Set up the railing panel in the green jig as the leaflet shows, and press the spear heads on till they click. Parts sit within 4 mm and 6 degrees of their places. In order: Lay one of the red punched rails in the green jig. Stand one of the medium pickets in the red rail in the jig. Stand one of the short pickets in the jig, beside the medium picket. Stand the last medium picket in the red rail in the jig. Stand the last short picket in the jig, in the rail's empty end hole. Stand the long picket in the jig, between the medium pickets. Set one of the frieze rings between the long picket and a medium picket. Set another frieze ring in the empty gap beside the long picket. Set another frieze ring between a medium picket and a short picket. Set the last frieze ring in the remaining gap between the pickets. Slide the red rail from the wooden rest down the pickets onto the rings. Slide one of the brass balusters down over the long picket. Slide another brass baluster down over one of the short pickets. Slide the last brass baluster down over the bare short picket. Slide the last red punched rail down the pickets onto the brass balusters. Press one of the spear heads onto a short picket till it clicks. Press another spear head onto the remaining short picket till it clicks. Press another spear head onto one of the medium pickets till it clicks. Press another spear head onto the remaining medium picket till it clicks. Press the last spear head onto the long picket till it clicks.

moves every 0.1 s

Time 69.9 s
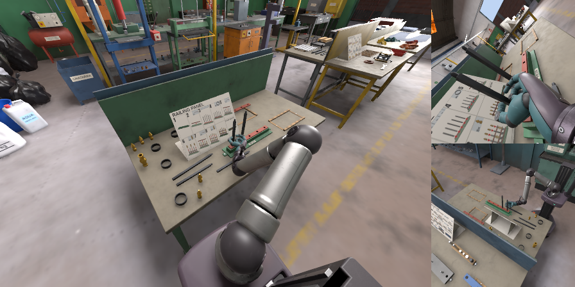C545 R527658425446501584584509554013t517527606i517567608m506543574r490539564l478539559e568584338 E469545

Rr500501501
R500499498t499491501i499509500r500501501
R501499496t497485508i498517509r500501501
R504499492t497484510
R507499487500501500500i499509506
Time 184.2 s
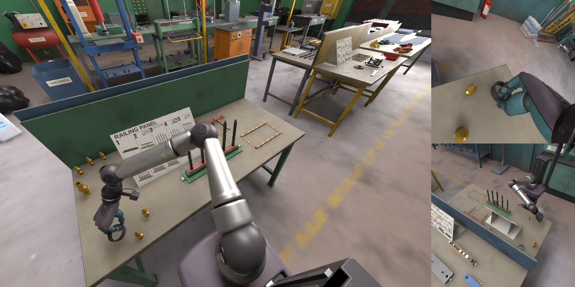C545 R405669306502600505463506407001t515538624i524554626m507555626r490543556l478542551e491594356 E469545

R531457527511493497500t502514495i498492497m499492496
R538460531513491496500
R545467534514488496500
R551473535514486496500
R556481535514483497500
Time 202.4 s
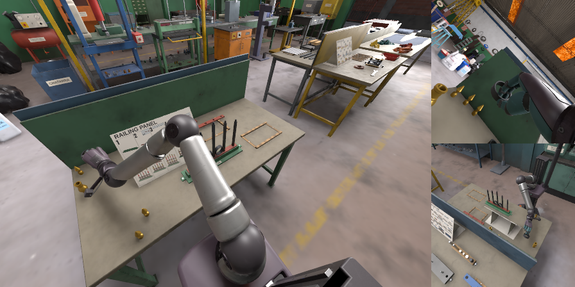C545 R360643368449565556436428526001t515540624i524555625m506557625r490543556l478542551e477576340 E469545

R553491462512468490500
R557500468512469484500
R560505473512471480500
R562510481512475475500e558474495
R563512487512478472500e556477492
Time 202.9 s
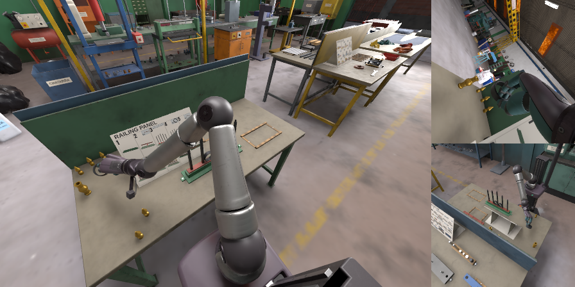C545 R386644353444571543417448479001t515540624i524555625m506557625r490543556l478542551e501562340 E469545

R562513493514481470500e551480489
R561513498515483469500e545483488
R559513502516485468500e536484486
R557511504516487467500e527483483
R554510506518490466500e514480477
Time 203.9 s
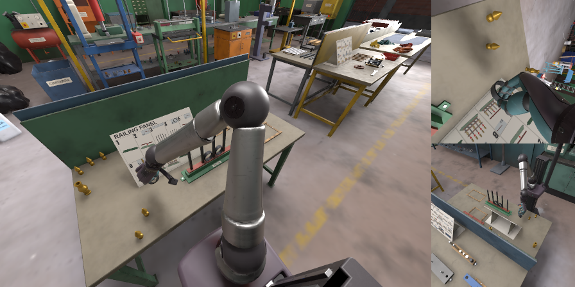C545 R432653356497573568427545449001t515540624i523555625m507557625r490543556l478542551e516543321 E469545

R518500503510498486500e487491484
R512499502506499491500e491495490
R506499500e495498495
Re498499498
hold
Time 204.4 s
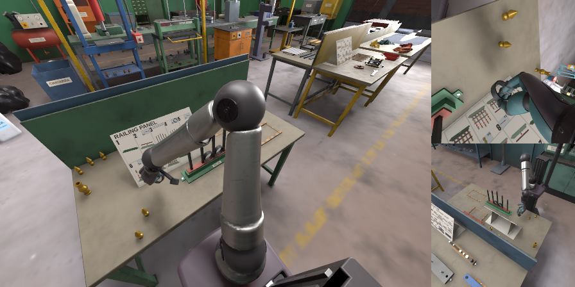C545 R436653357504568573433556451001t515540624i523555625m507557625r490543556l478542551e512541317 E469545

hold
hold
hold
R501500499
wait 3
B499500500
B493495500
B481485500
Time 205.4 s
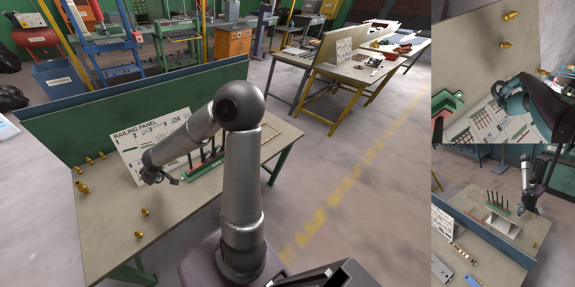C545 R436654356504569573433556451001t515540624i523555625m507557625r490543556l478542551e512541317 E469545

B468474500
B460468500
B458467500
B462470500
B472477500
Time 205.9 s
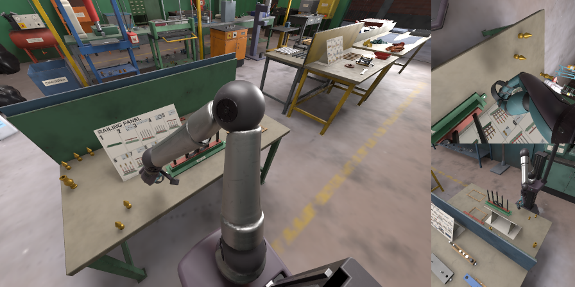C544 R435653357504568573433556451001t515540624i523555625m507557625r490543556l478542551e509541318 E469545

B485488500
hold
Rt503511496m499492496
hold
hold
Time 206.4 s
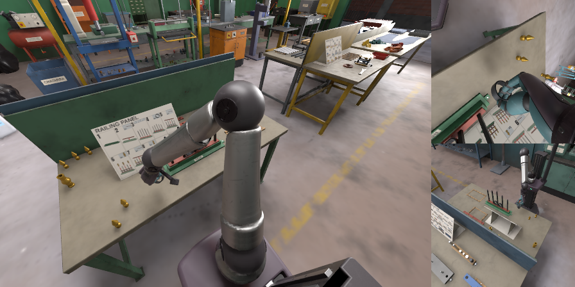C545 R436654356504569573433556451001t516540624i523555625m507557625r490543556l478542551e512541317 E469545

hold
R503498500501498499500
R504498502501496498500
R508498505503491497500
R513498508505487495500
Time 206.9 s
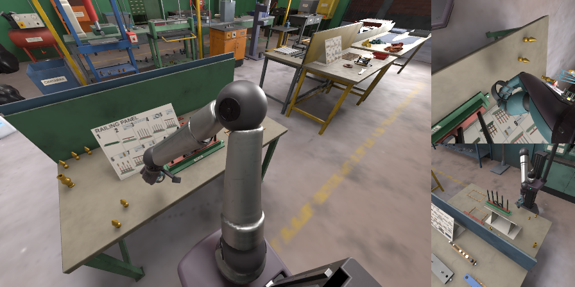C545 R437653358501567574438558448001t516540624i523555625m507557625r490543556l478542551e513541317 E469545

R518498511507480493500
R523498514509476490500
R528500518511471488500
R531502521512469487500
R533505524512467486500
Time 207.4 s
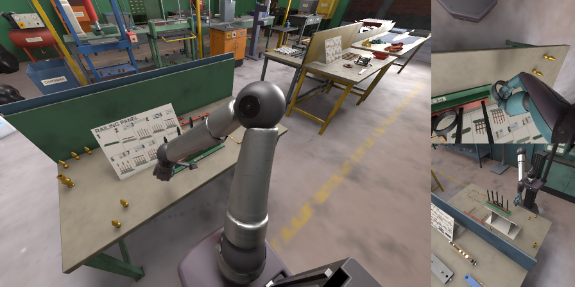C545 R447653365480557580471574440001t516540624i523555625m507556625r490543556l478542551e523543320 E469545

R532506527512467485500
R528507530512467484500t501511496m499494497
R523507531512469484500
R516507532510472486500
R508507531508476487500
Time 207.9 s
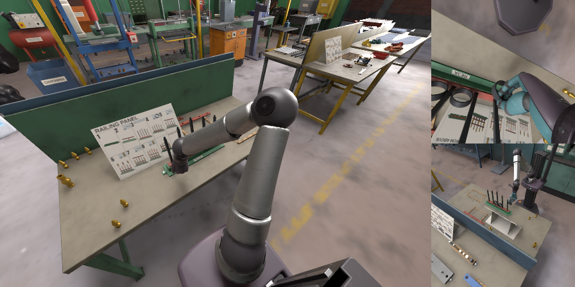C545 R455656376458551575511585448001t516540624i523555625m506557625r490543556l478542551e534549327 E469545

R501506528506481490500e507520523
R495506524505486492500e501518521
R493504519503491495500e497515517
R492504515
R493502510501498499500
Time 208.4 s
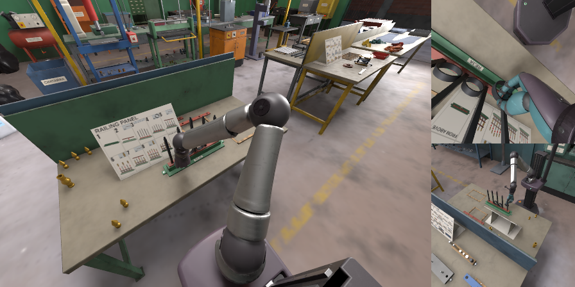C545 R454659387449552568530585458001t516540624i523555625m506557625r490543556l478542551e535556335 E469545

R495501506
hold
hold
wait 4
R499500501
R498500503500500501500
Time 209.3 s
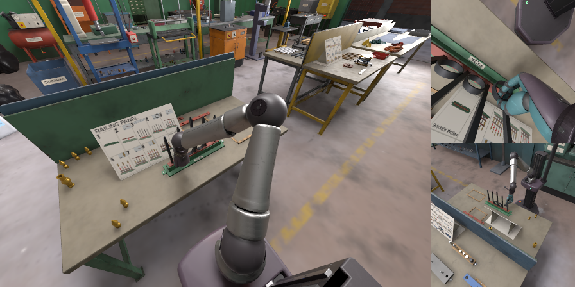C545 R452659389448552568531586459001t516540624i523555625m506556625r490543556l478542551e534557337 E469545

R495501507500499501500
R494502510501498502500
R492502511502498502500
R492502510504499503500
R494501509507500505500
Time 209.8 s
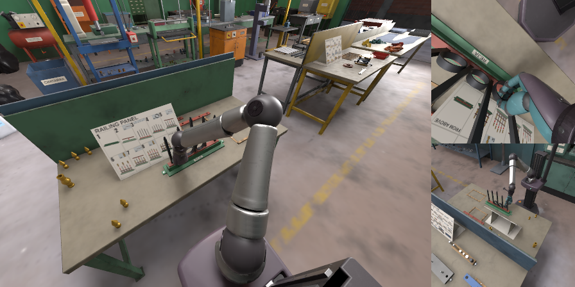C545 R449660393446548569529588461001t516540624i523555625m506556625r490543556l478542551e533560339 E469545

R496501506509500507500
R499501502512500509500e488488491
R501502499513500510500
R503503496513500510500
R504504494512499509500t500511496i499493497m499495498e519517511
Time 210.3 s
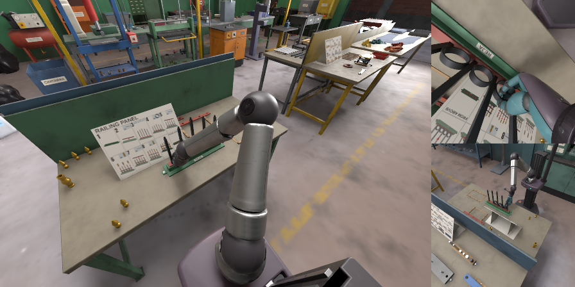C545 R448661394441530575518595476001t516540624i523555625m506556624r490543556l478542551e528556337 E469545

R503502495511499509500
R502500497509500508500
R501499499507500506500
hold
hold
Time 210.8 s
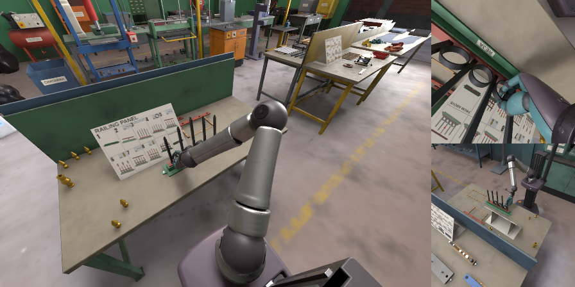C545 R449661393439515577509599488001t515540624i523555625m505556625r490543556l478542551e539566343 E469545

hold
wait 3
R500499499
hold
hold
hold
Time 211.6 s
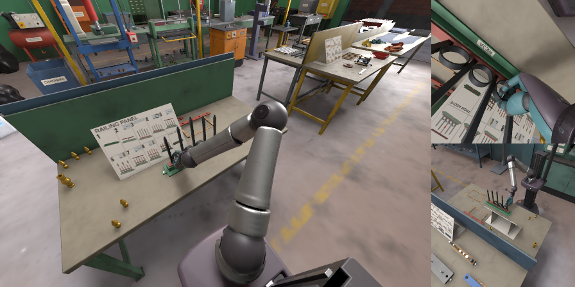C545 R448661393439515578509599488001t515540624i523555625m505556625r490543556l478542551e539567343 E469545

R501499499501500501500
hold
R502500499503500502500
R501501498504499503500
R501502498505499504500
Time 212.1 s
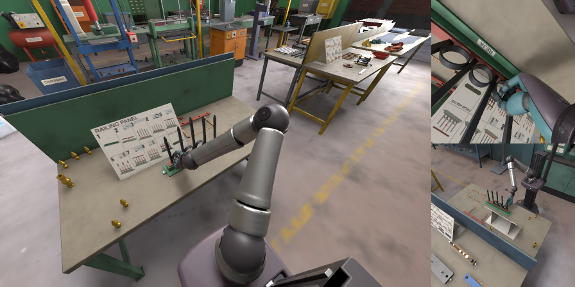C545 R449661393438511578506599491001t515540624i523555625m505556625r490543556l478542551e542569344 E469545

hold
R501501499
R501500499501500501500
hold
hold
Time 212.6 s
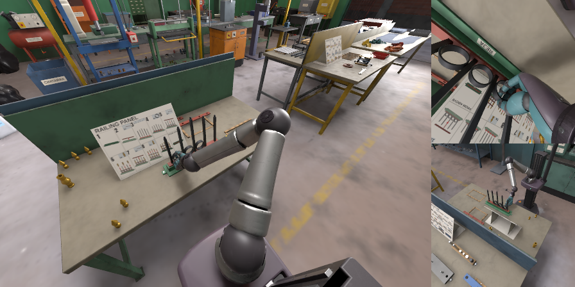C545 R449661393437507578504600494001t515540624i523555625m505556625r490543556l478542551e545574346 E469545

hold
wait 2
Rt500508498i500495499m500497499
Rt500503499i500498499m500499499
Rt500499500i500501500m500501500
Rt500497500i500503500m500503500
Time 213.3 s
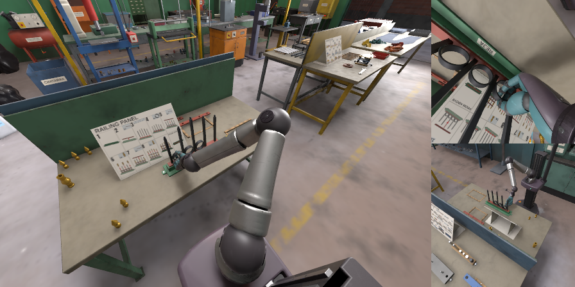C545 R449661393437507578504600494003t515539624i524556625m505557625r490543556l478542551e545574346 E469545

Rt500497500i500503500m500503500
hold
Rm499500500
Rm500499500
hold
hold
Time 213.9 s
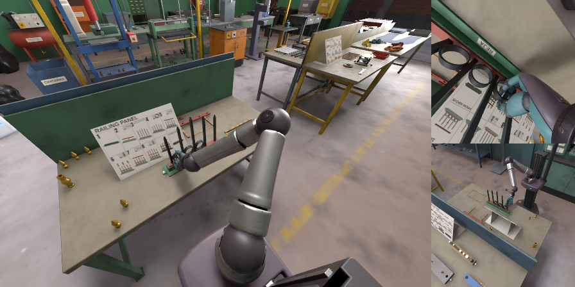C545 R449661393437507578504600494009t515536624i524559625m505559625r490543556l478542551e545574346 E469545

R502500497t500496500i500503500m500503500r500498503l501498502
R505499494r500497504l501497503
R509498489t500496500i500503500m501503500r500498507l500499505
R512495484l500500503
R513489481r500500504l500500502
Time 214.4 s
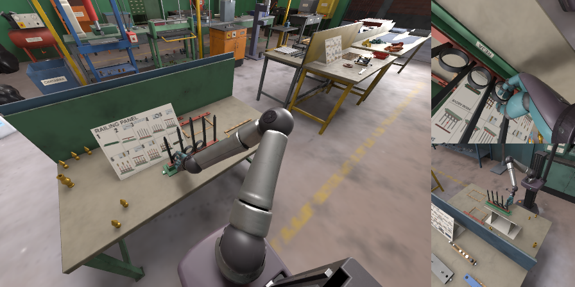C545 R451661390437507578504600494016t515531624i524562625m506563625r490540563l478540556e547573345 E469545

R514484481r500500502l500500502
R511481484r500500502
R509480488l501500502
R505482493r500500501
R502485497l501500501
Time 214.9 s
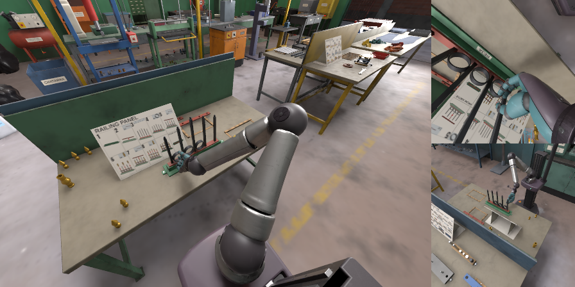C545 R456654384437507578504600494017t515531624i524563625m506563625r490540566l479539558e550564337 E469545

Rl500500501
hold
hold
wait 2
R501498499
R501496499e502499501
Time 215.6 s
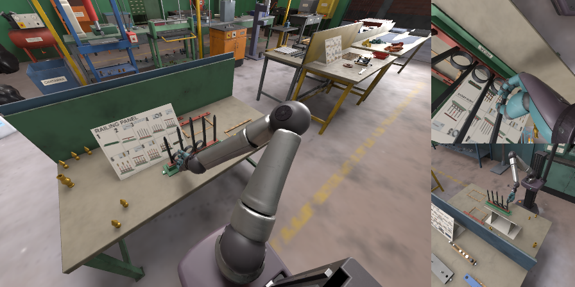C545 R456652384437507578504600494017t515531624i524563625m506563625r490540566l478539559e549562335 E469545

R500491499e502494501
R500486499e501488502
R500479499e500480501
R500473499e500474499
R500468499e499468495
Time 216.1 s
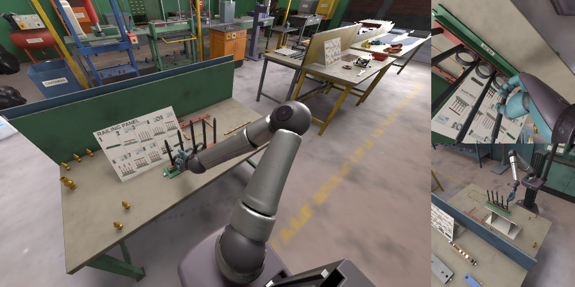C545 R456651384437507578504600494017t515531624i524563625m506563625r490540566l478539559e550562335 E469545

R501468499e499468494
R501470499e499470496
R501472499e500473499
R500473499e500473500
R500474499e500475501
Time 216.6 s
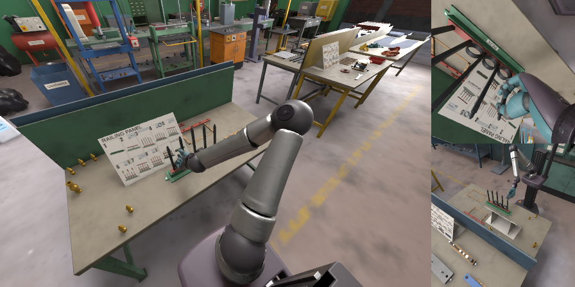C545 R456650384437507578504600494017t515531624i524563625m506563625r490540566l478539559e550560333 E469545

R501474499e500474500
R501475499e501475501
R501473499e500474500
R500473499e500474500
R500474499e500475500
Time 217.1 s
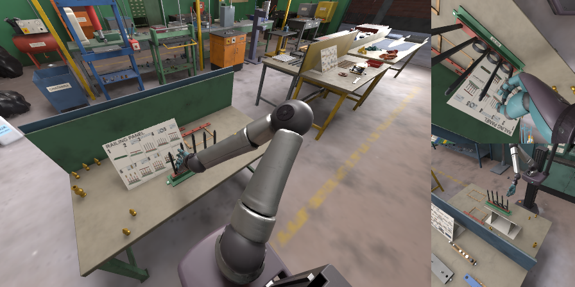C545 R456650384437507578504600494017t515531624i524563625m506563625r490540566l478539559e549560333 E469545

R500476499e500477501
R501476499e500476501
R501474499e500474500
R501472499e500473500
R500472499e501473500
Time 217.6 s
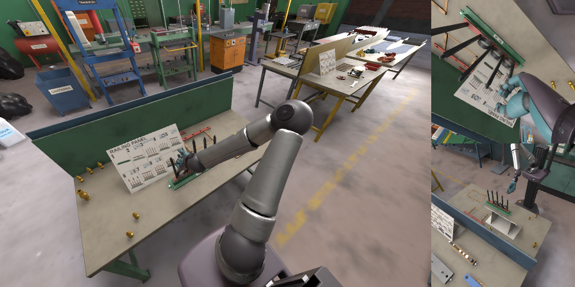C545 R456650384437507578504600494017t515531624i524563625m506563625r490540566l478539559e549560333 E469545

R500473499e501475501
R500474499e500475501
R501477499e501478503
R501481499e502483506
R501488499e502489506
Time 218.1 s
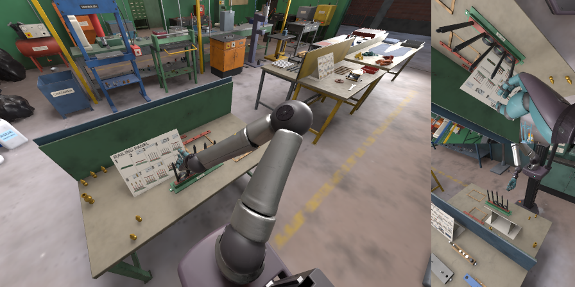C545 R456651384438507578504600494017t515531624i524563625m506563625r490540566l478539559e550561334 E469545

hold
hold
hold
hold
B504504500
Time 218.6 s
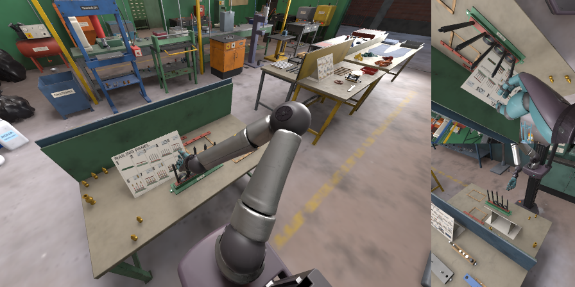C545 R456652384437507578504600494017t515531624i524563625m506563625r490540566l478539559e550563335 E469545

B511511500
B519521500
B527529500
B534537500
B540543500
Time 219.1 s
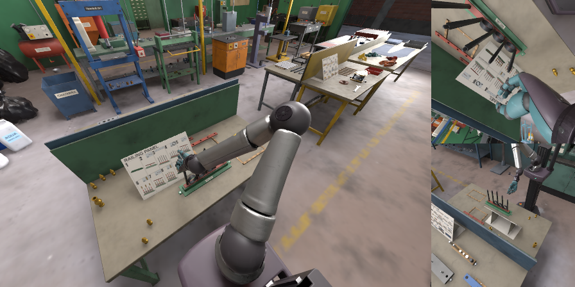C545 R455652384437507578504600494017t515531624i524563625m506563625r490540566l478539559e549563336 E469545

B544547500
B545548500
B545548500
B543546500
B540542500
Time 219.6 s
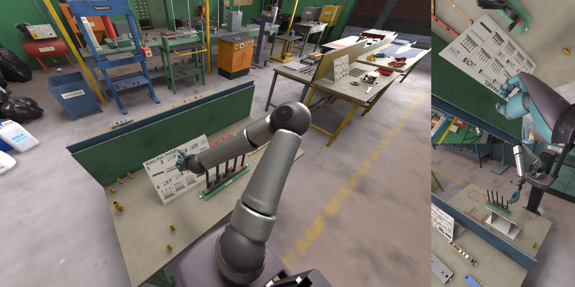C545 R456652384437507578504600494017t515531624i524563625m506563625r490540566l478539559e554563334 E469545

B534536500
B528529500
B520521500
B511512500
hold
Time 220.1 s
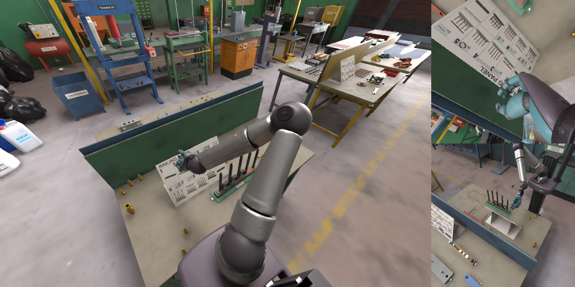C545 R456652384438507578504600494017t515531624i524563625m506563625r490540566l478539559e552562335 E469545

hold
hold
hold
hold
hold
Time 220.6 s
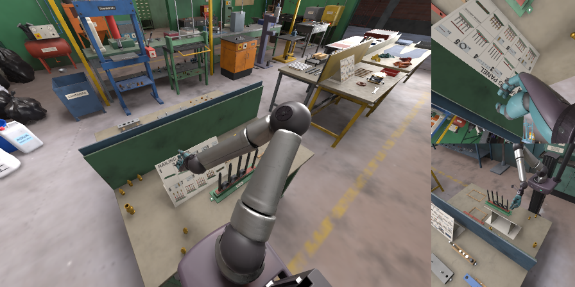C545 R456652384437507578504600494017t515531624i524563625m506563625r490540566l478539559e550563335 E469545

hold
hold
R500497499499501501500
R500495499496503501500
R500491500492507502500
R500487501489510504500
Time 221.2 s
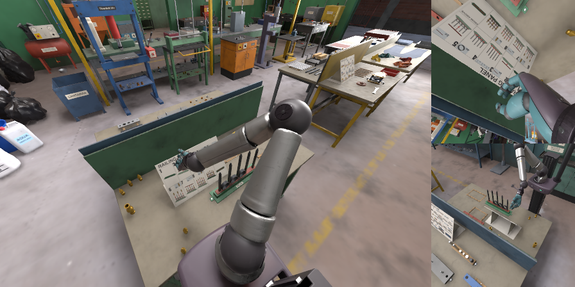C545 R456650384441511580502599488017t515531624i524563625m506563625r490540566l478539559e548560333 E469545

R499482501484514506500
R499479502481517508500e471461464
R497475503479520509500e480471471
R495475504479522511500e494487484
R493478504478524512500e503499497
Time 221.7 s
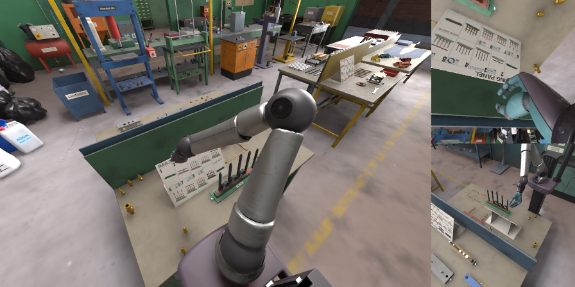C545 R455642387462528588483591463017t515531624i524563625m506563625r490540566l478539559e540547322 E469545

R492480506477526514500
R490482507477528515500
R488485508479529516500
R486488509481530516500
R485490511483531517500
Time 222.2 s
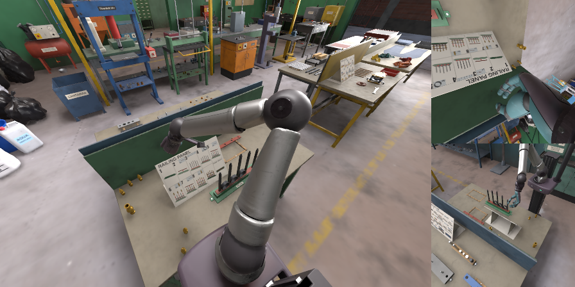C545 R451636390490551586446569452017t515531624i524563625m506563625r490540566l478539559e540550325 E469545

R484493513484531518500
R483495515486532518500
R481498517487532519500
R480500518489532519500
R479502519490532519500e471500506
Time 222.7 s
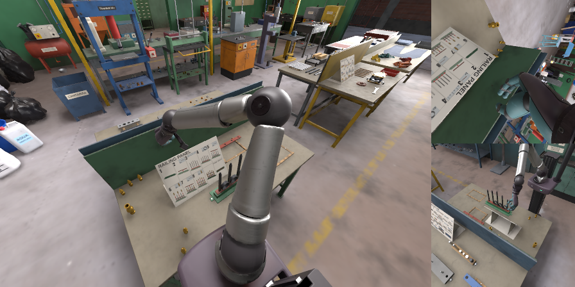C545 R444636397512568572412542476017t515531624i524563625m506563625r490540566l478539559e531549328 E469545

R479504519491532519500e468499504
R478506520492533520500e464499503
R478509520493533520500
R478511520494533521500
R478513520494533521500
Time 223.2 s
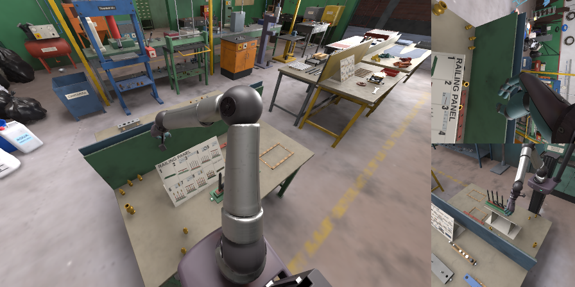C545 R435640405522581554403513519017t515531624i524563625m506563625r490540566l478539559e515549329 E469545

R478515519494533521500
R477517518494532521500
R477521517494532520500
R477524515494533520500e446516496
R477528512494533520500
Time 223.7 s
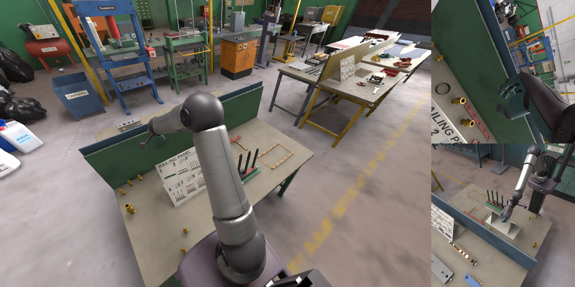C545 R426648412519591537419492559017t515531624i524563625m506563625r490540566l478539559e494552328 E469545

R477531509493534519500
R478535506493534518500
R478539503492535517500
R479544499492535515500
R480547495492536513500
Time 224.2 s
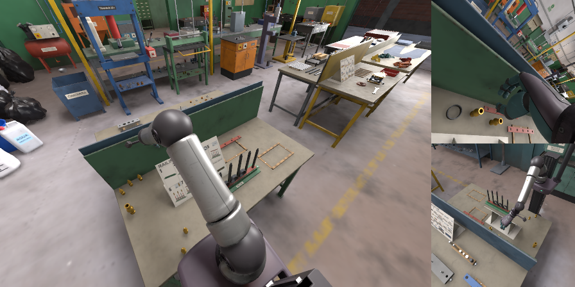C545 R414666414507598518467486593017t515531624i524563625m506563625r490540566l478539559e474564328 E469545

R482550492492536511500
R484552489492537509500e468549510
R487553488492536507500e471552511
R489554488492533505500
R492554490494528503500
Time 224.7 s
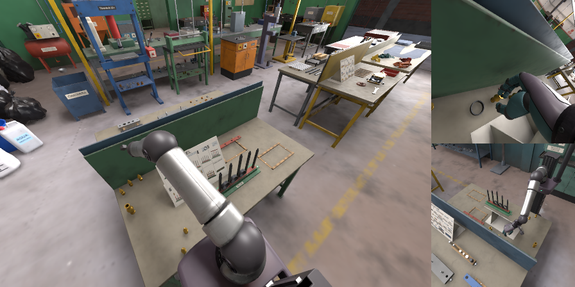C545 R407689409501600503520496598017t515531624i524563625m506563625r490540566l478539559e461584332 E469545

R495555492496522502500
R498554494497516501500
R499553496498510501500
R500551498499506501500
R501549499
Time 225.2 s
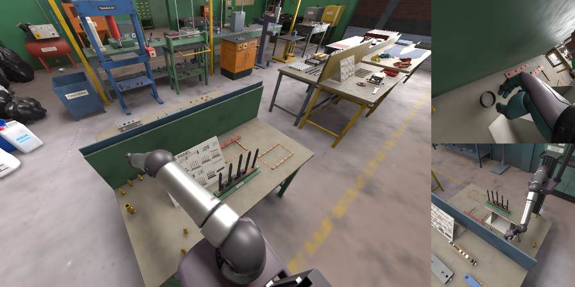C545 R406710407500600500539500592017t515531624i524563625m506563625r490540566l478539559e454607333 E469545

R501543500
R501535500
R501525500
R502517499
R502509499
